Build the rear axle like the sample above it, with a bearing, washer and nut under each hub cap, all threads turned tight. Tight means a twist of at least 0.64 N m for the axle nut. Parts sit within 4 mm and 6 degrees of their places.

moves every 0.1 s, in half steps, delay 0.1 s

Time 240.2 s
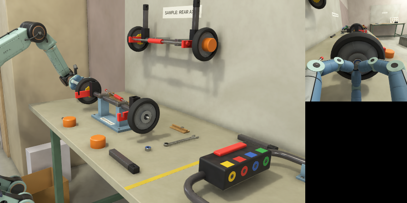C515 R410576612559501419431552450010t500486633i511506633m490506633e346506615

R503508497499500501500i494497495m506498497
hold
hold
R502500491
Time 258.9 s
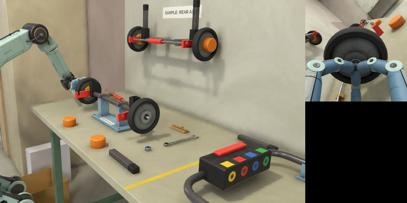C515 R412578607559500419493600495007t500487632i510505633m490505633e349508614

R504500498571500405500
R504500498570500404500
R503500500568502405500
R503500500568500408500
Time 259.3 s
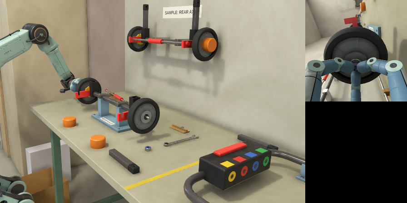C515 R412578607559500419559569543007t500487632i510505633m490505633e349508614

R503498500563500414500
R503498500552500429500t500506496i493496495m508495494
R503500500532500456500t500502498i497499498m503498498
R501500499t500499500i501501500m499501500
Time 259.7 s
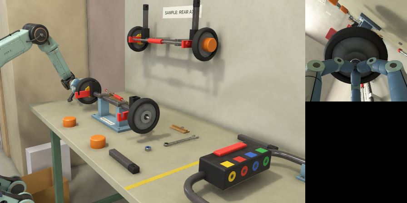C515 R413578607559500419581503559008t500487632i510505633m490505633e349508614

Rt500497500i503502500m497502500
R501500499t500495500i505503500m495503500
Rt500493500i506504500m493504500
Rt500497500m496503500
